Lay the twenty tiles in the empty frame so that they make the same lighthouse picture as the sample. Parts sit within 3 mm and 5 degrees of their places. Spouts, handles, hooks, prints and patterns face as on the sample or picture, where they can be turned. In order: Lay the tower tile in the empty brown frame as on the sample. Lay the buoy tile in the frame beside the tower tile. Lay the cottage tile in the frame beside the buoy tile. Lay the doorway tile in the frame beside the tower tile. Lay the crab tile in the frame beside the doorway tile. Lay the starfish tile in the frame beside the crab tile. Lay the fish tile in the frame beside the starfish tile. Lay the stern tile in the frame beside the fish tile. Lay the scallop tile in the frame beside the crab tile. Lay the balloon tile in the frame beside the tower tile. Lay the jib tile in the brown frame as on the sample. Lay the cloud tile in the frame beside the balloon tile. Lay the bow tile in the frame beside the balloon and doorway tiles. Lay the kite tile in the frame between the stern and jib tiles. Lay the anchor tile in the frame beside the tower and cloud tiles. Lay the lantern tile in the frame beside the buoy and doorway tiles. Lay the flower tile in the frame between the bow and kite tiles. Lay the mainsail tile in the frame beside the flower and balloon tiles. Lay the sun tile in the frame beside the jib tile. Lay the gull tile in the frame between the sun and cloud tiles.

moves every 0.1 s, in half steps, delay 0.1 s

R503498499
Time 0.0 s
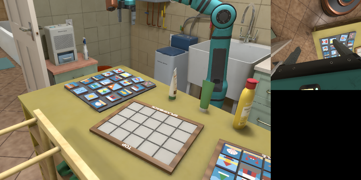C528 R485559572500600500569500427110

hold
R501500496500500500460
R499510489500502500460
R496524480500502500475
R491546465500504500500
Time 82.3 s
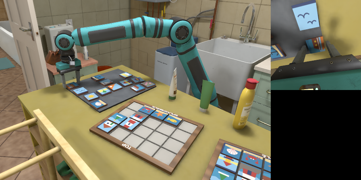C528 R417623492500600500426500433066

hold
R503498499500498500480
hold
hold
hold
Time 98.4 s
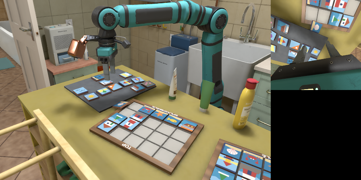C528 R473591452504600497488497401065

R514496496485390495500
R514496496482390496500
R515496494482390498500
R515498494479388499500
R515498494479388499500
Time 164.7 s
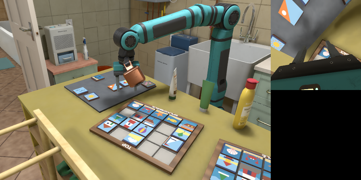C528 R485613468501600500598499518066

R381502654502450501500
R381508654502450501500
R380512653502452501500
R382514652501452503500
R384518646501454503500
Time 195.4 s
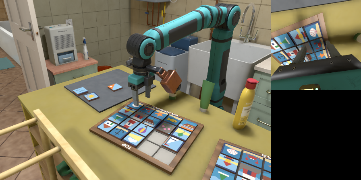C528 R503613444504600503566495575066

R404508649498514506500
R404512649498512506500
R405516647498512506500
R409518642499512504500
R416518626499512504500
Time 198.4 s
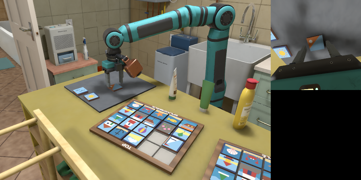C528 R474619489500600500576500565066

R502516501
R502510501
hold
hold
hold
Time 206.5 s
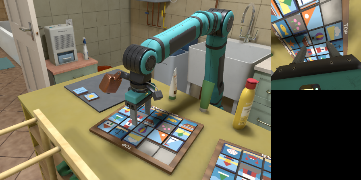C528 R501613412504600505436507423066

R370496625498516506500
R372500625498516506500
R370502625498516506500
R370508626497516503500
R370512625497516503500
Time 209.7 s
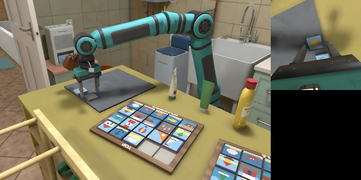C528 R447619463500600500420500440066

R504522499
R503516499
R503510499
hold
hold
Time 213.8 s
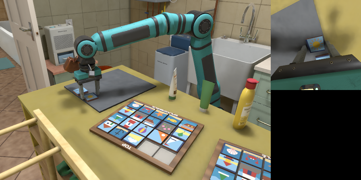C528 R447622464500600500420500440065

hold
R502500501
R502498501500500500481
hold
hold
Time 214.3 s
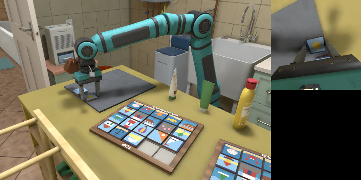C528 R447623463500600500420500440055

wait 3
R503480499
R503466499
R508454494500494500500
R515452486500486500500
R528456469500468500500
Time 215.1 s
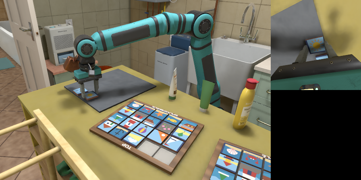C528 R447620463500600500420500440054

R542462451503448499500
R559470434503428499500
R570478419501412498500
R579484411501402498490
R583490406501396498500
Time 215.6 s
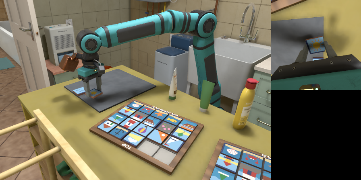C528 R455614454500600501444501417055

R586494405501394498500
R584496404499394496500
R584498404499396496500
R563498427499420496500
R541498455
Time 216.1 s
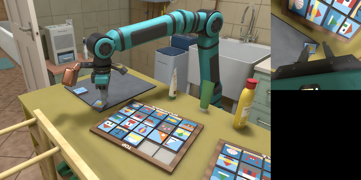C528 R470613437501600503509502400044

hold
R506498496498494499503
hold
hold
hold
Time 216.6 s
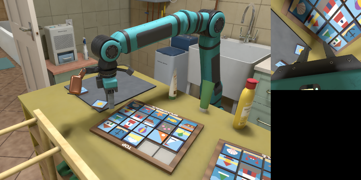C528 R475613431502600502530502405047

R500498506505504498500
R496496511508510496518
R483498524507526498500
R469498540502542501500
R453498558496564505500
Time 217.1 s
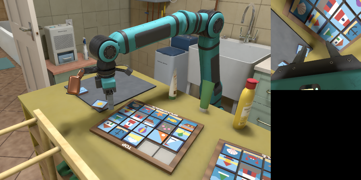C528 R473613433503600505521504402065

R442498569493578508500
R442502571493580508500
R446504564494572506500
R460506548496554505500
R474506531497534503500
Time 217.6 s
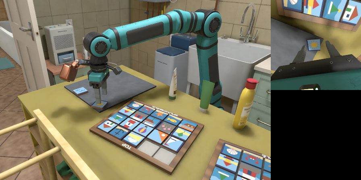C528 R462613445500600500474500403065

hold
R497502508499508502500
hold
hold
hold
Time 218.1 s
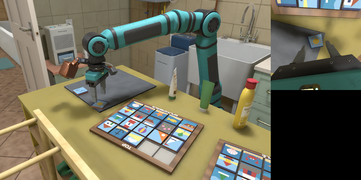C528 R461614447499600499466499406065

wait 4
R503496499500502500500
R503494499500510500500
R502494501500526500500
R502494501500544500500
R502494501500568500500
R502494501500588500500
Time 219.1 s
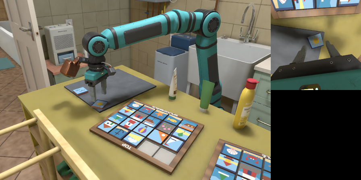C528 R461614447499600499454499411065

R502494501500602500500
R502496501500610500500
R502500501501614498500
R504504501501614498500
R504508501501614498500
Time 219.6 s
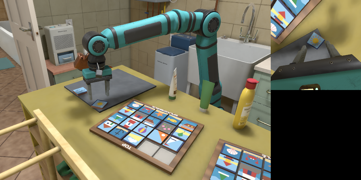C528 R460614448500600500406499466065

R502512501500610500500
R502516501500598500500
R502518501500580500500
R502516501500556500500
R502510501500536500500
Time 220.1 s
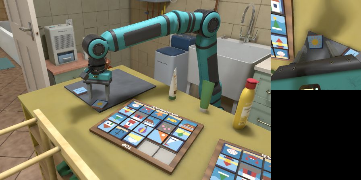C528 R461617448500600500403500523065

hold
hold
hold
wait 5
R504508499
R504518499
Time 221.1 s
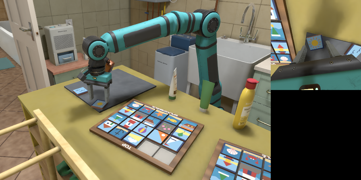C528 R460618448500600500406500534065

R504526499
R503524499
R503518499
R502510501
R502506501500502500500
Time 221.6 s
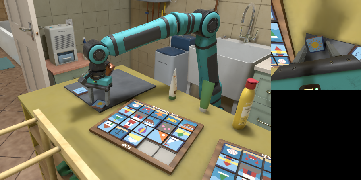C528 R461622448500600500406500534065

hold
hold
hold
R502496501500500500481
hold
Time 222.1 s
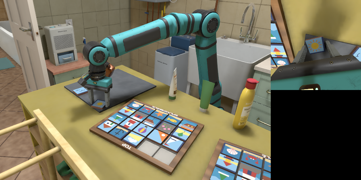C528 R461623448500600500406500535065

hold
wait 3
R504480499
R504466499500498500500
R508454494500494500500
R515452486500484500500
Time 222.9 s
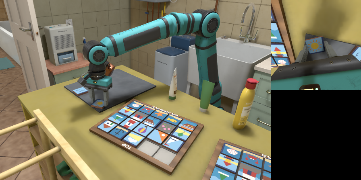C528 R461621448500600500406500534054

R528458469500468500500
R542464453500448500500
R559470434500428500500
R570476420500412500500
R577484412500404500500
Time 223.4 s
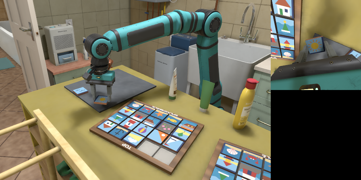C528 R467614440500600500400500507054

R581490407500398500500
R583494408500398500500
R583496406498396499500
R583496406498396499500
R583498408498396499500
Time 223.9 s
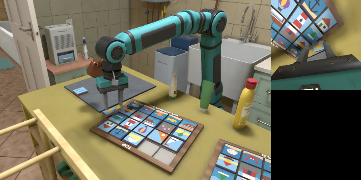C528 R480613425500600501413501450046

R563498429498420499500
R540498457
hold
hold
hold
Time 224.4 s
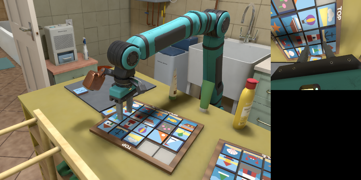C528 R490613412500600501446501416046

hold
R498498506500502500500
R492498512500508500519
R475498529499520502500
R458498547499534502500
R438498570499550502500
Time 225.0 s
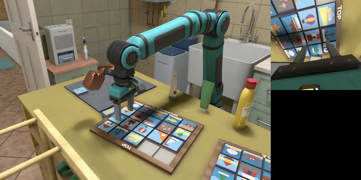C528 R490613413500600500444500417065

R424498584500560500500
R424502586500562500500
R431504578500556500500
R450506559500542500500
R468504538502526501500
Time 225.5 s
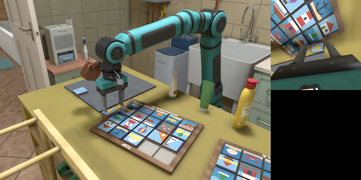C528 R477613427500600500419500441065

R485502520502514501500
hold
hold
hold
hold
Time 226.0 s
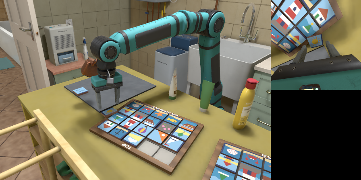C528 R473614432500600500413500451065

hold
hold
R502498501
R501498503
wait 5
R502496501497500497500
R502494501494500494500
R499492502488500485500
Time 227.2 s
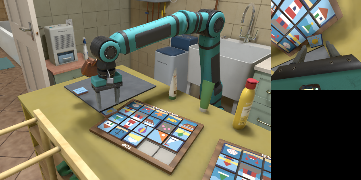C528 R472614432501600499413501451065

R497494501483500477500
R497502503477498469500
R496514505474498466500
R499520504478498471500
R499522504484500480500
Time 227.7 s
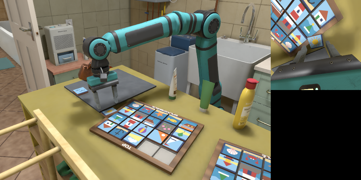C528 R472615432517598488414508450065

R502518501
hold
hold
hold
hold
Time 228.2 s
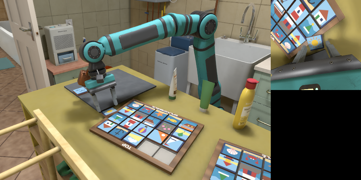C528 R472618433523596483414512450065

R502498501500502500500
hold
hold
R504496501502502501500
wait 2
R502498501500500500500
hold
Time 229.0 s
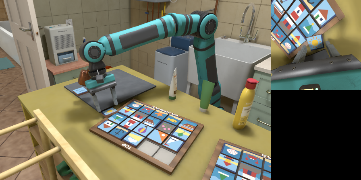C528 R472618433523596483414512451065

R503500499
R508508496
R513516492500502500500
R513520492
R510520495
